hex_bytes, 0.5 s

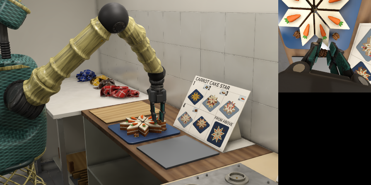R 73 581 1746, 0 100 0, 98 0 21, 25. Base. Camera 677, -1 25 97, 100 4 0

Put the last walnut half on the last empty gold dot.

DD584180A7F97EDBB3CAA800800800
